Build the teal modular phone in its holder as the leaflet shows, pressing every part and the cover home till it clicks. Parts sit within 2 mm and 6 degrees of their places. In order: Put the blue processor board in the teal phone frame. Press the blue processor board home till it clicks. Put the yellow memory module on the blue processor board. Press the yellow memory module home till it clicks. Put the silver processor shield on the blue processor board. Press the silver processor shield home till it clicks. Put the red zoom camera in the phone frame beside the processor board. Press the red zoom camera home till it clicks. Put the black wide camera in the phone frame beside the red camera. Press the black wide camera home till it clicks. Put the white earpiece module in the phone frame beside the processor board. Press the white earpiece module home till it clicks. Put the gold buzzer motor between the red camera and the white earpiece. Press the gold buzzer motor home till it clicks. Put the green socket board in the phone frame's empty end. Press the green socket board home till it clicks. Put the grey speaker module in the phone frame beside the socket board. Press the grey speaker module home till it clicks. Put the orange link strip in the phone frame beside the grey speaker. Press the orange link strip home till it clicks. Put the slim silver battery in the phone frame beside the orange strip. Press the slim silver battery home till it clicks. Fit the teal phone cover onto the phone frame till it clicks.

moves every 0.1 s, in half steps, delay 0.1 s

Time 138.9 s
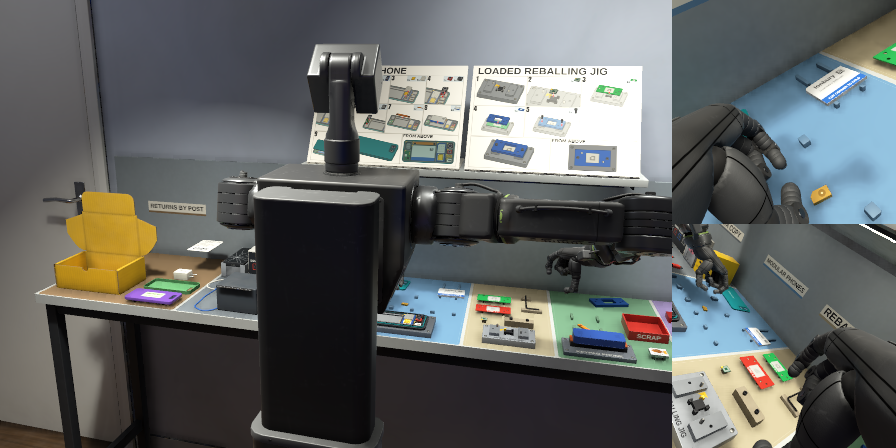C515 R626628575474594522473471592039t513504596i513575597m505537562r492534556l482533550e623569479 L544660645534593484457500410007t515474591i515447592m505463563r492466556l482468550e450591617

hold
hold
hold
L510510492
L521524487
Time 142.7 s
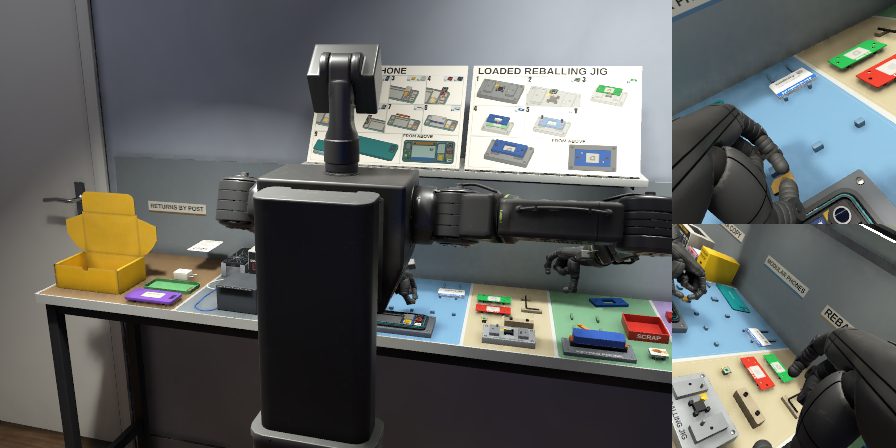C515 R626628575474594522473471592039t513504596i513575597m505537562r492534556l482533550e623569479 L551660617536593492468504405001t514471591i515452591m505462553r491465548l482465543e455600614

L507508418492492501500e531528486
L504518440494494502500i501505498r500499499e525522488
L502516466
L499510485
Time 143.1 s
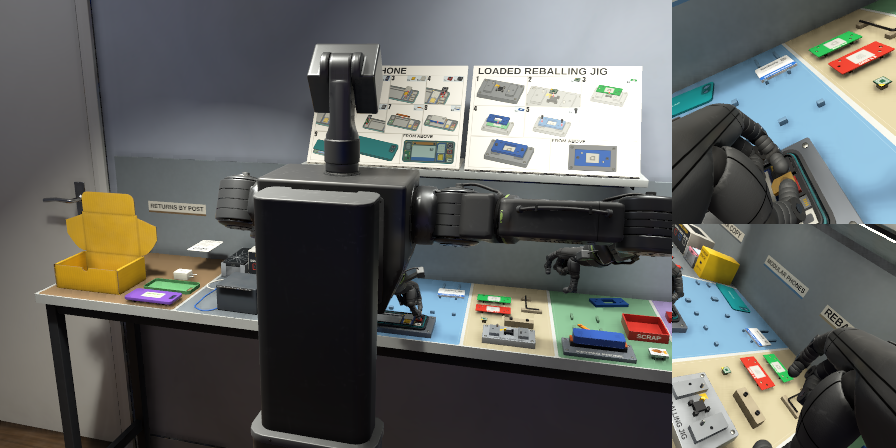C515 R626628575474594522473471592039t513504596i513575597m505537562r492534556l482533550e623569479 L553661603536593490473501404001t514471591i515452591m505462553r491465547l482465543e460606611

Lt501493497i501506498
L497500499
hold
L497500499
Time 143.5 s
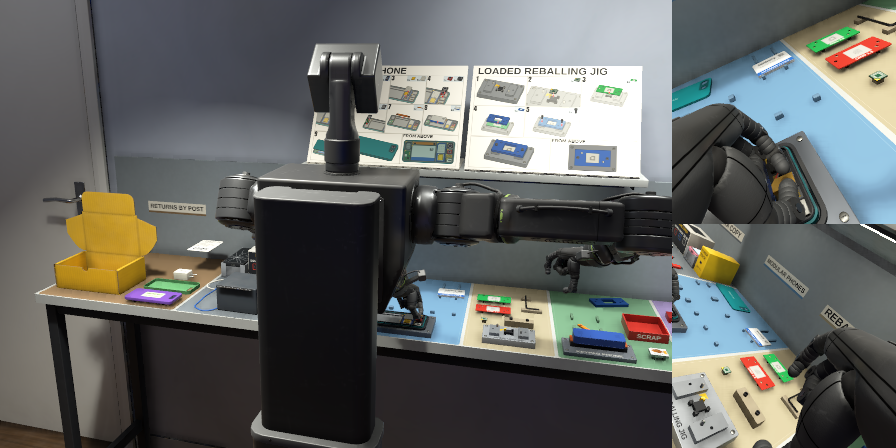C515 R626628575474594522473471592039t513504596i513575597m505537562r492534556l482533550e623568479 L553662602536593490473500404001t514471591i516452592m505462553r491464547l482465543e461607611

L497506497
L497512497499498498500
L497514497
L497514497500498500500
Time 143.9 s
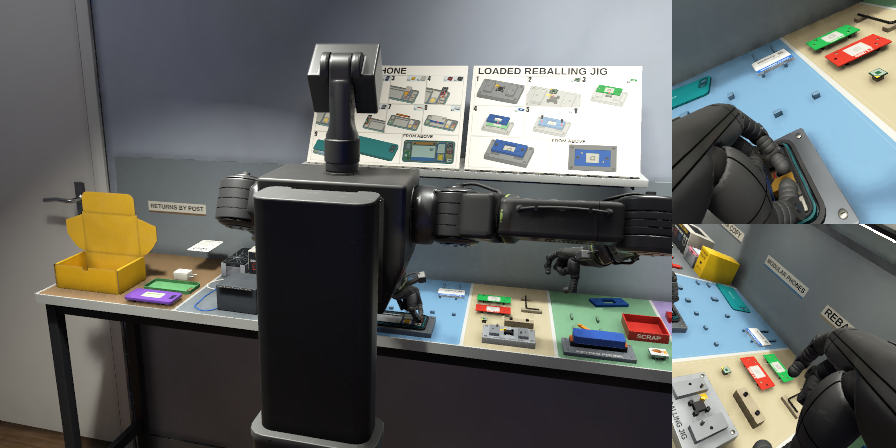C515 R626628575474594522473471592039t513504596i513575597m505537562r492534556l482533550e623568479 L553664602536593490474500404001t514470591i516452593m505462553r491464547l482465543e461607610

hold
L497504499
hold
hold
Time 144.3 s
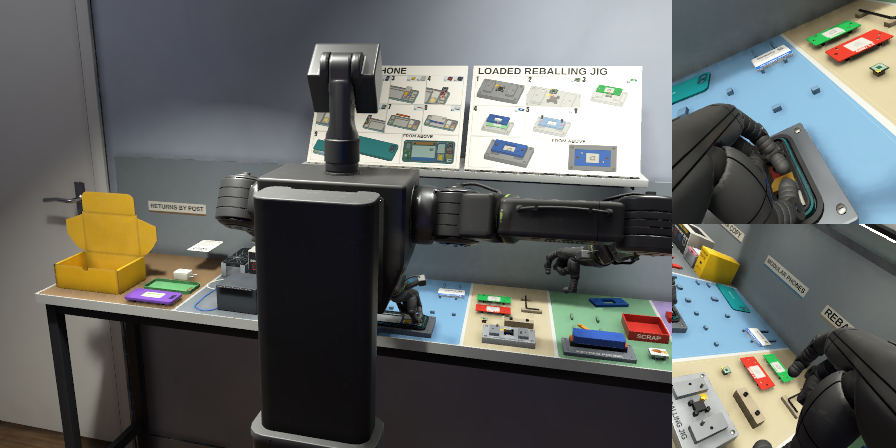C515 R626628575474594522473471592039t513504596i513575597m505537562r492534556l482533550e623568479 L553665602536593490474500403001t514470591i516452593m505462553r491464547l482465543e461609610

Lt501497498i501503498
Lt500499500i500500501
Lt500501500i500499500
Lt500502500i499498500
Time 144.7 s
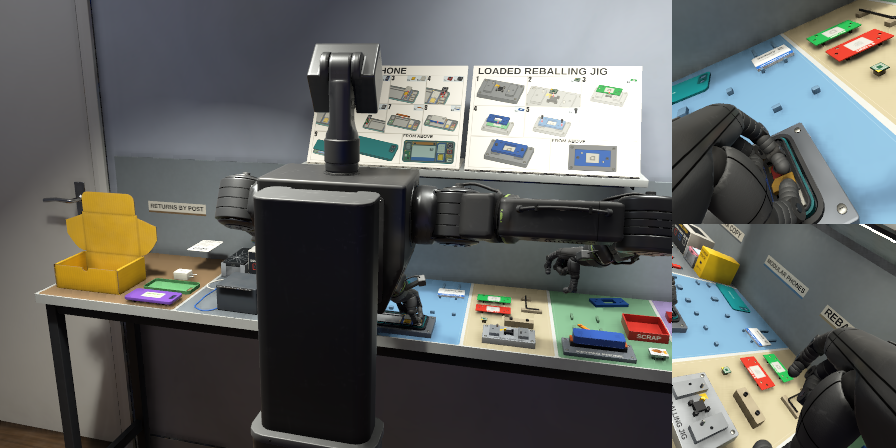C515 R626628575475594522473471592039t513504596i513575597m505537562r492534556l482533550e623569479 L553665602536593491474500403001t514471591i516452592m505462553r491464547l482465543e461609610

Lt500503500i499496500
Lt500503500
Lt500501500i500495501
Li500496501
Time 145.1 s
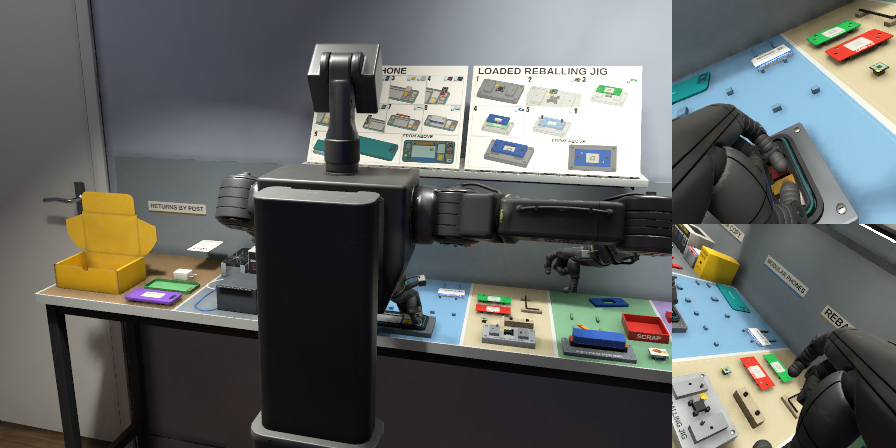C515 R626628575474594522473471592039t513504596i513575597m505537562r492534556l482533550e623569479 L553665602536593491474500403005t514474591i515450592m505462553r491464547l482465543e461609610

Li500496501
hold
hold
Li499498501
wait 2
L497492499t500506500i499491501m500501504r500500502l500500501
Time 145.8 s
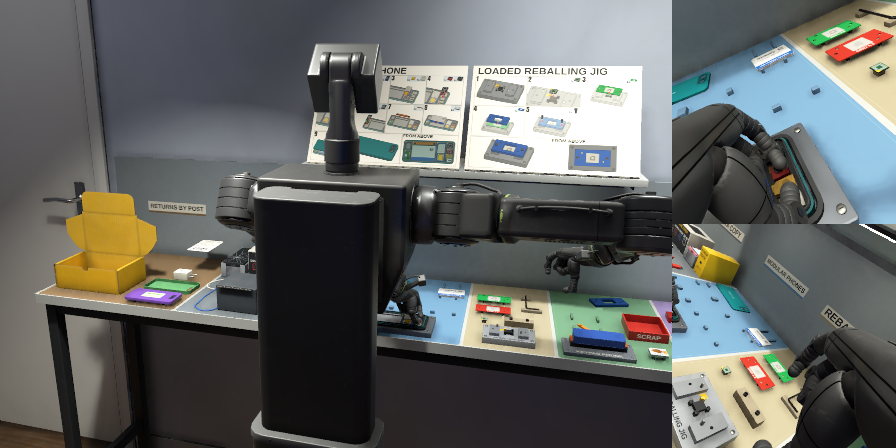C515 R626628575474594522473471592039t513504596i513575597m505537562r492534556l482533550e623569479 L553665602536593491474500403006t514473591i515447592m505462553r491464547l482465543e461609610

L497486499t499511500i498485500m500500505r500501503l500502505
L497480499t499516501i498480498m500500506r500502506
L496480495t499516505i499484504m500500505l500501502
L494482487496502499500t499513505i499491505m500500504r500500503l500500501
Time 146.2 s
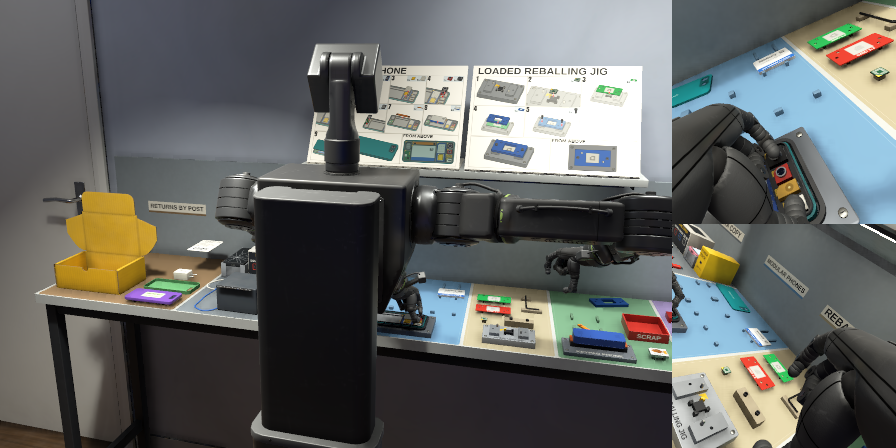C515 R626628575474594522473471592039t513504596i513575597m505537562r492534556l482533550e623569479 L552663602536593491474500403026t513485591i513431592m505463558r491466551l482467547e461608610

L492488482492504501500m500501503r500500502l501500501e497490505
L490494476490504501500r500500502e497492505
L487498473490504503500m500500501
L487498473490504503500i500501500r500500502l500500501
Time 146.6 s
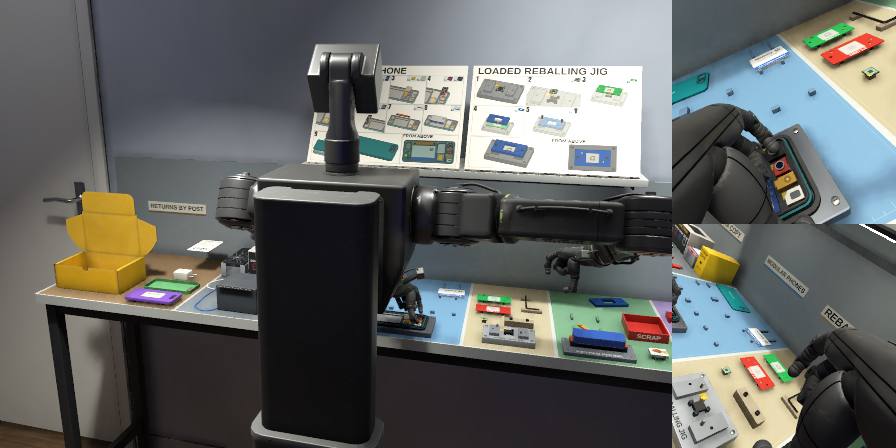C515 R626628575474594522473471592039t513504596i513575597m505537562r492534556l482533550e623569479 L551661599535593486473496404039t513496596i512425597m505464562r492466554l482467548e460607611

L489498474490504503500r500500501l500500502
L491502480492504502500
L493504484494502502500
hold
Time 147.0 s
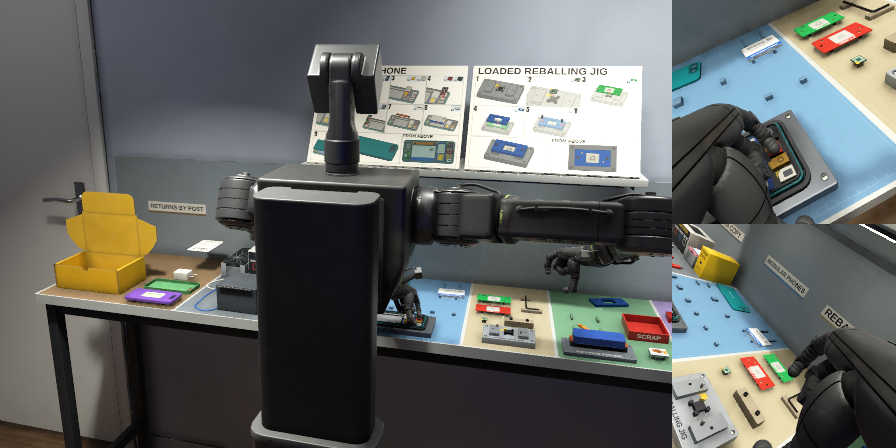C515 R626628575474594522473471592039t513504596i513575597m505537562r492534556l482533550e623569479 L550662595533592480470490405039t513496596i512426597m505463562r492466555l482467550e459607611

L496502495
hold
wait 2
L497504497
L497510497
